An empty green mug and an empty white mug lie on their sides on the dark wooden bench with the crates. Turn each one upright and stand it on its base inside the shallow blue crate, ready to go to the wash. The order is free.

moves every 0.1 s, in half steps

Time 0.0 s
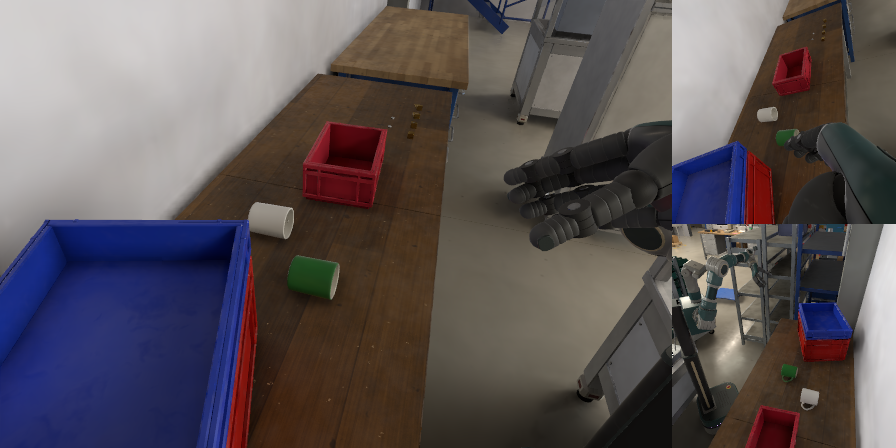C536 R537537314416553510527525593096t515488623i521606624m504606625r487607622l472604602e604505357

R504500500
R504494500
R503482498e499484498
R503466498e498466497
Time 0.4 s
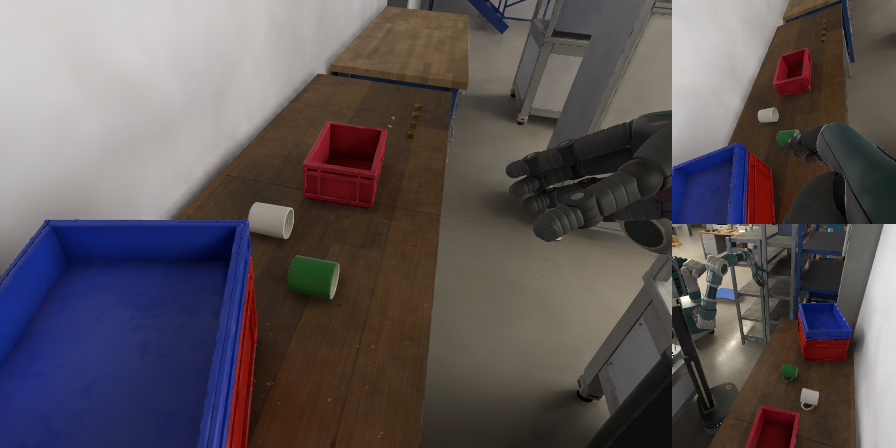C536 R537535314416553510527525593096t515488623i521606624m504606625r487607622l472604602e604504357

R504454500e499456498
R504446500e499458498
R504450500e499460498
R503458498e498460497
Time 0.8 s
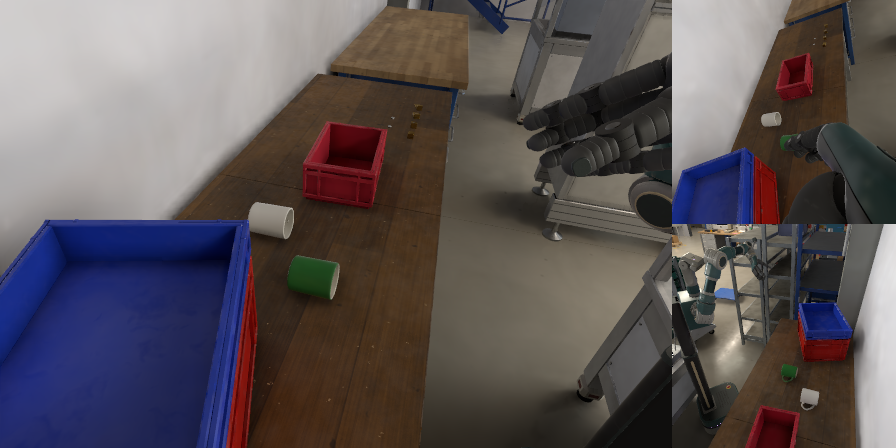C536 R537524314416554510527525593096t515488623i521606624m504606625r487607622l472604602e604495357

R503458498e498460497
R504458500e499460498
R504462500e497460499
R504472500e497460499
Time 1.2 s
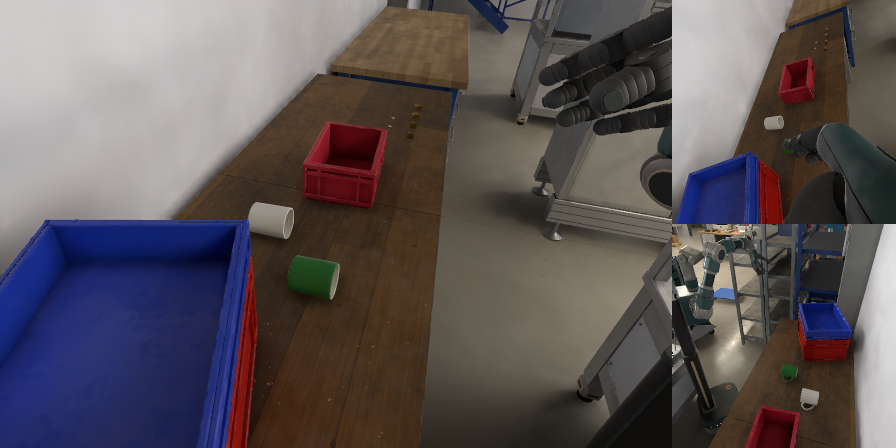C536 R537516314416554510527525593096t515488623i521606624m504606625r487607622l472604602e604486357

hold
hold
hold
hold
hold
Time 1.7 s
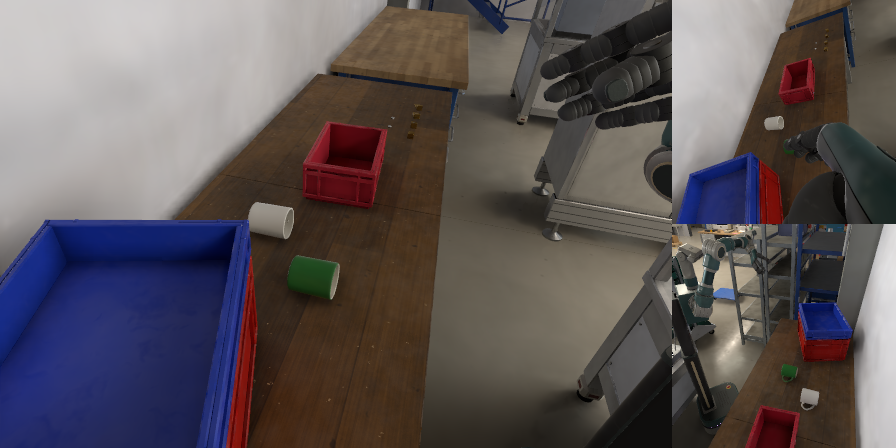C536 R537515314416554510527524593096t515488623i521606624m504606625r487607622l472604602e604483357

R515532512505498492500e466506521
R524566527508496483500e437514542
R518584541508496479500e440514544
R514588545508496479500e453514538
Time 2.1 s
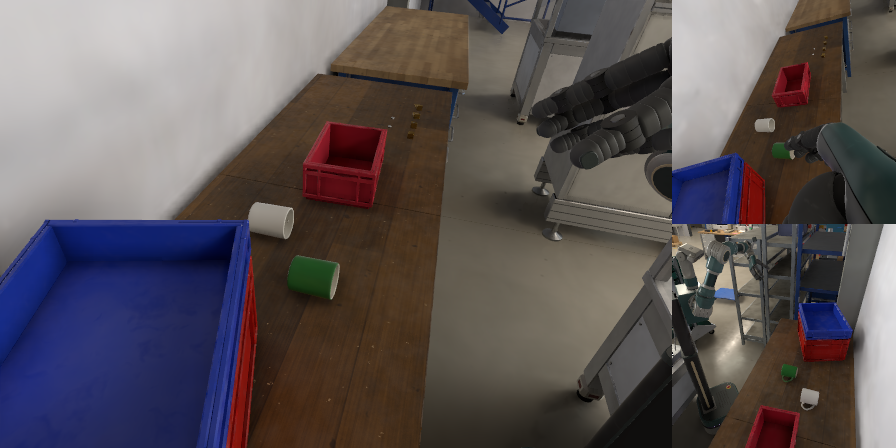C536 R540525317421560511527519594096t515488623i521606624m504606625r487607622l472604602e595485364

R513590548508496479500e442524543
R510588550508496479500e439528543
R501586554507498481500e452524540
R494586555507498484500e461522536
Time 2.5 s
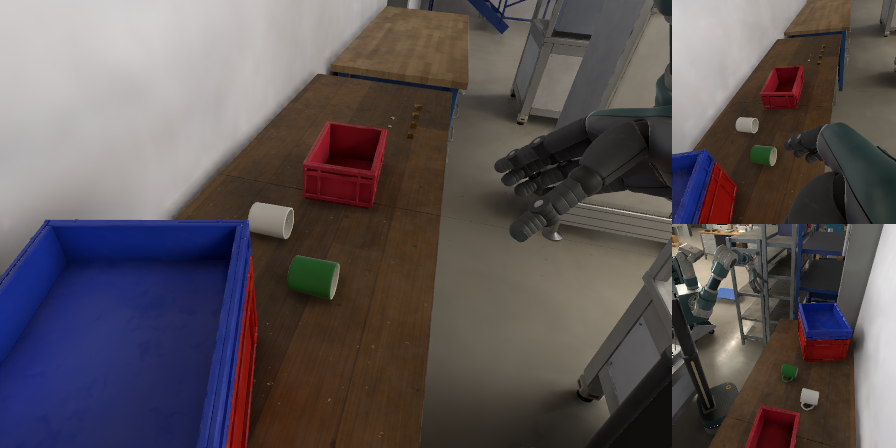C536 R542547330431572513526508596096t515488623i521606624m504606625r487607622l472604602e584489374

R493586556507496484500
R489584558505496485500
R486582561504498488500
R481580561506498491500
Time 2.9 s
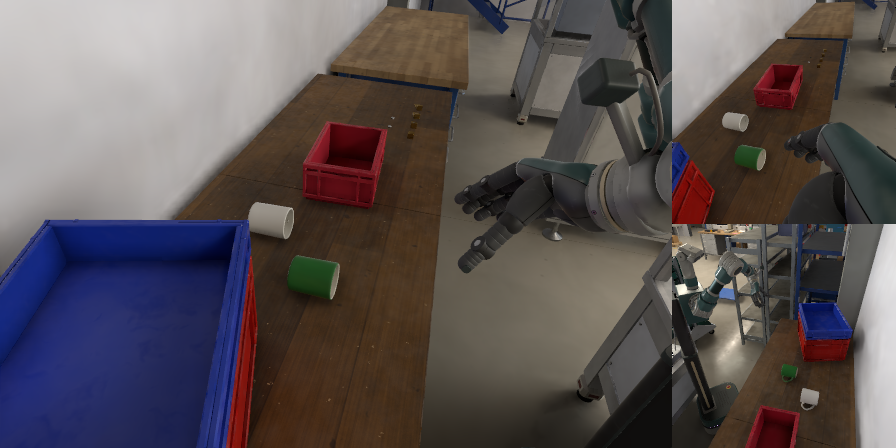C536 R539567343439578514524502597096t515488623i521606624m504606625r487607622l472604602e576496382

R479578560506496491500e467530530
R479578560506496494500e470532531
R478576563507498496500e462546538
R476576564508498497500e449566551
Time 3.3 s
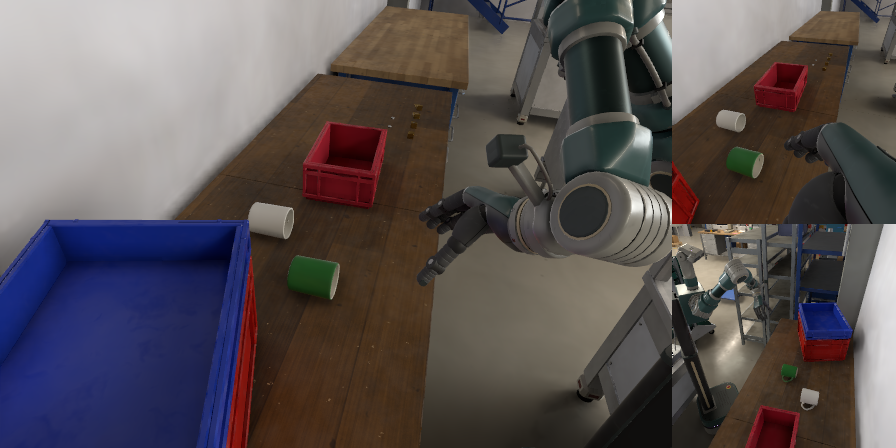C536 R533584357442580516521496598096t515488623i521606624m504606625r487607622l472604602e568503389

R472576565506498499500e446580562
R470574566506498501500e453588565
R470572566508498505500e463590561
R470572566510498505500e470588558
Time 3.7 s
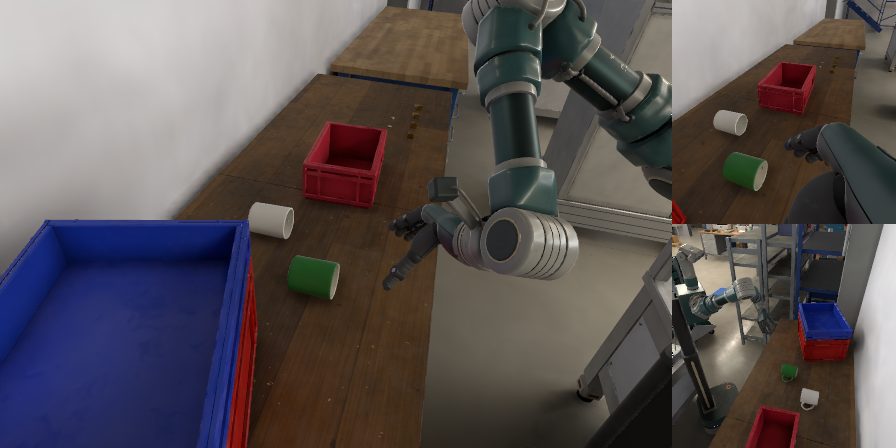C536 R527599370442579519520491598096t515488623i521606624m504606625r487607622l472604602e558521402

R469572564510500505500e479586553
R467570565510500508500e487580548
R466570566512500511500e491578543
R466570566515500512500e493574535
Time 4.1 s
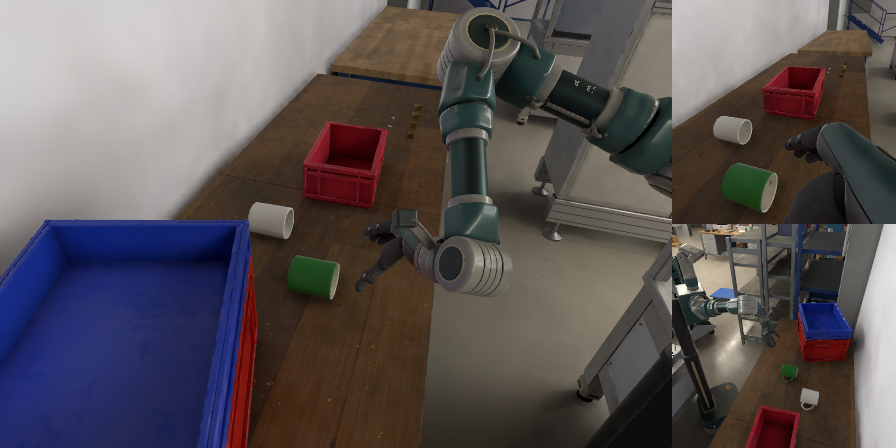C536 R519617387438574525520484597096t515488623i521606624m504606625r487607622l472604602e555539412

R466570566517502513500e493568519
R469568564519502516500e492562505
R474560556519502516500e491556496
R481550545518502514500e490550487
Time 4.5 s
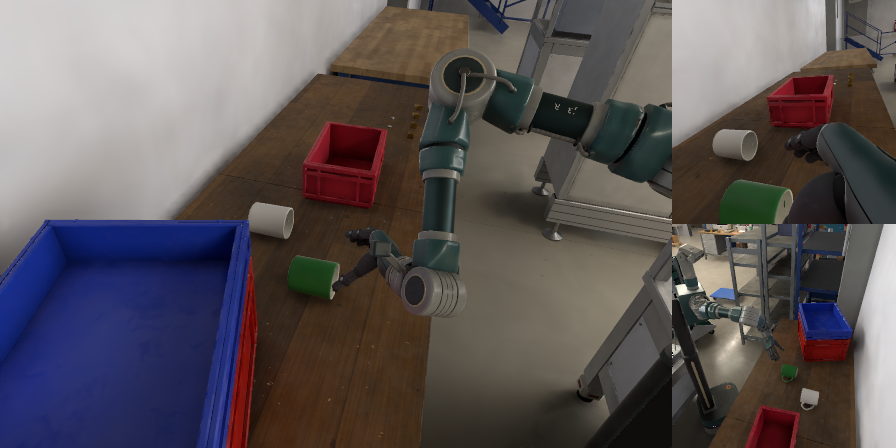C536 R511631401431563536523472593096t515488623i521606624m504606625r487607622l472604602e553553414

R491528524511502510500
R499508506
hold
hold
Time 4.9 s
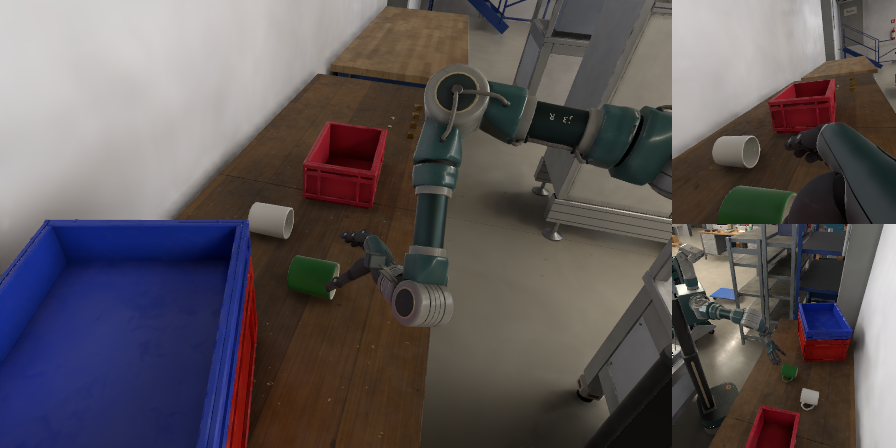C536 R509635405429558539525469592096t515488623i521606624m504606625r487607622l472604602e552557413

hold
hold
R504498500
hold
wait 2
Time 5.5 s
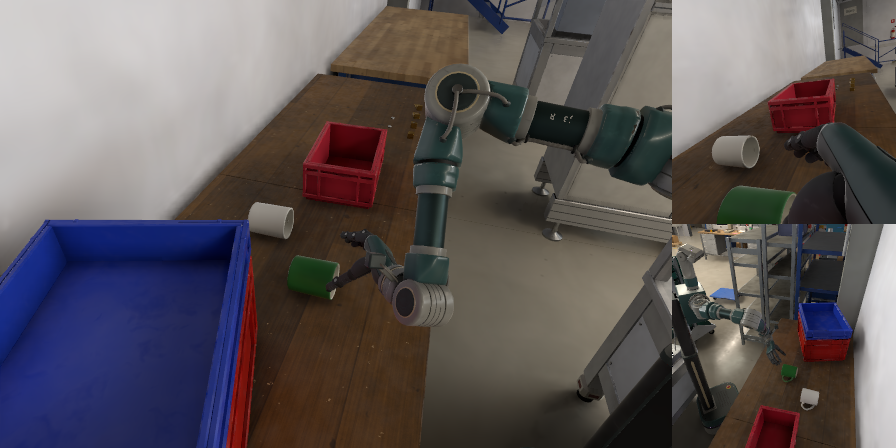C536 R510635405429558539525469592096t515488623i521606624m504606625r487607622l472604602e552556413

R491524508500498500500e501526506
R479548515
R473556521500496500500
R473550517e504544507
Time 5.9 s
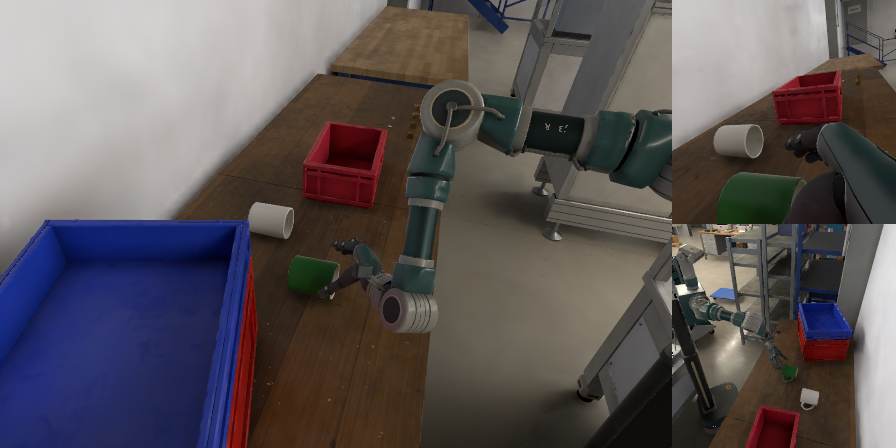C536 R505645408428558538523469592096t515488623i521606624m504606625r487607622l472604602e552562412

R476542515e508546514
R480534517e506538506
R481526512501498502500e502526496
R484522508e499520491
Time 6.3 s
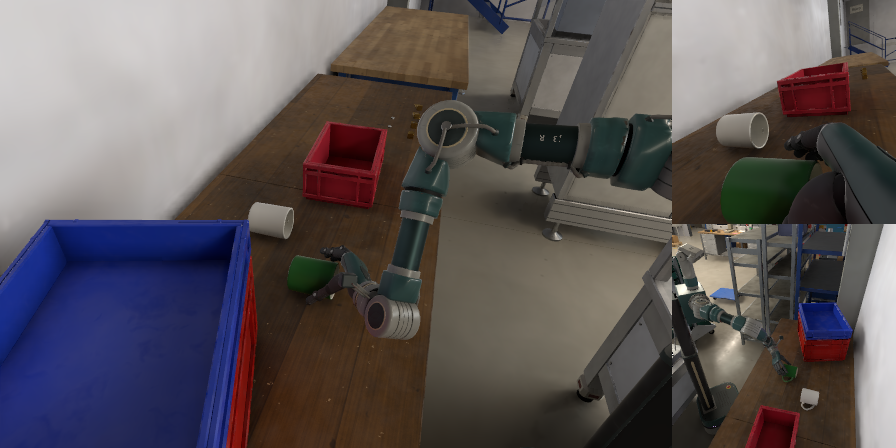C536 R499652411428558538523468592096t515488623i521606624m504606625r487607622l472604602e553571413

hold
R501502502
hold
hold
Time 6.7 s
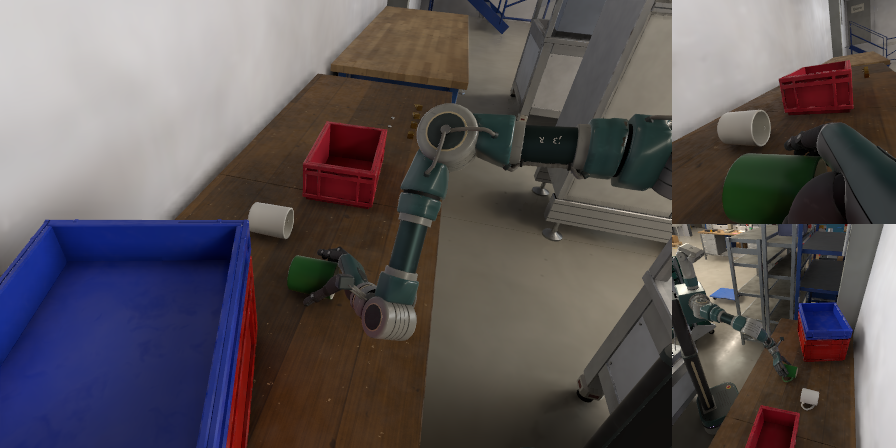C536 R499653412428558538523469592096t515488623i521606624m504606625r487607622l472604602e553572413

hold
R502498499
Rt500505501i500495501m500495500r500495500l500497502
R502498499
Rt500504501i500495501m500495500r500495500l500497502
Rt500506500i500494500m500495500r500495500l500496502
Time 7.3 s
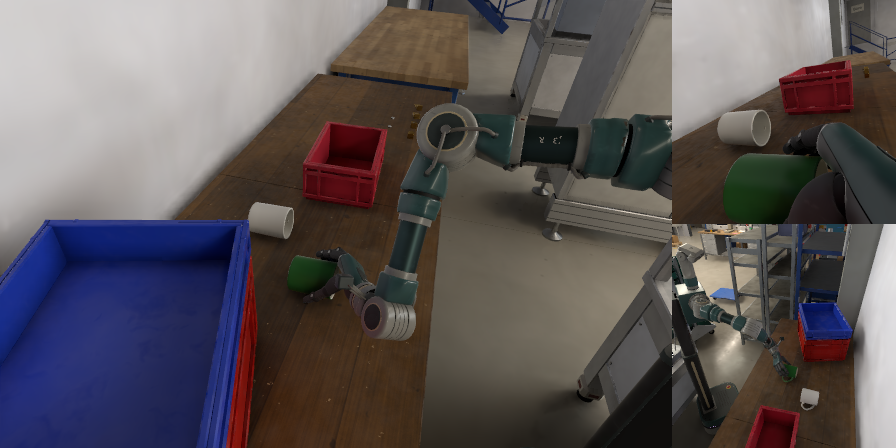C536 R498653412428558538523469592094t515492624i521601625m504602625r488602622l472602604e553572412

Rt500506500m500495500r500495500
R503500501i500496500m500495500r500495500l500497502
Rt500505500i500495500m500495500r500495500
Rt500506500i500495500m500495500r500495500l500498501
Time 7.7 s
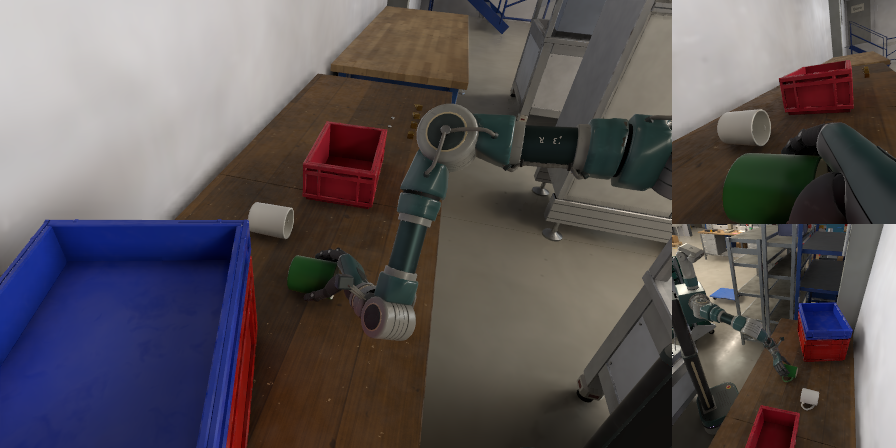C536 R498653412428558538523469592081t515499624i521594625m504596625r488596622l472597606e553572412

Rt500506500m500495500r500495500l501495502
Rt500506500i500501500m500499500r500495500l500499500
Rt500505500m500501500r500495500l500501500
Rt500509500i500495500m500497500r500499500l500495502
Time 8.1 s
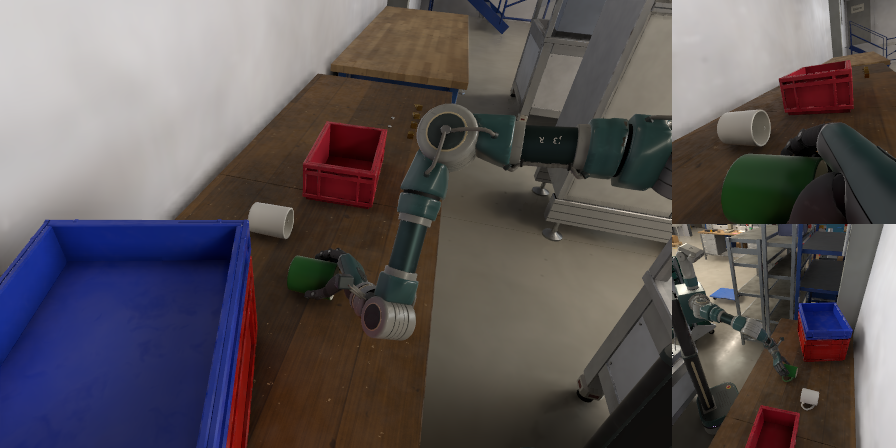C536 R498653412428558538523469592074t515505624i521593625m504594625r487591622l472595607e553572412

Rt501526498i500485500m500492500r500497500l500493503
Rt502542492i499476499m500487499r500494500
Rt503547489i499475499m500487499r500493500l501498501
Rt502548488i499474498m500486499r501493500l501498501
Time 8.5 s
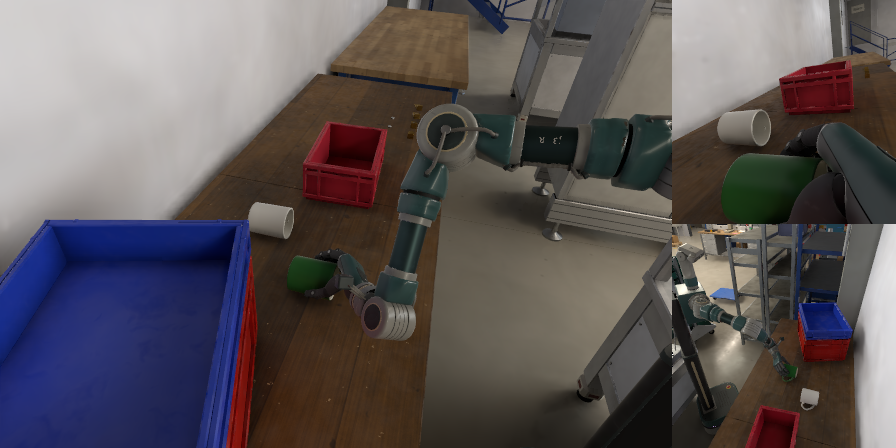C536 R498653412428558538522468592069t517507625i521590625m504592625r487590621l472592608e553572412

Rr501493500l502498501
Rm501485498
hold
R502498499
hold
R502494499
R502488499
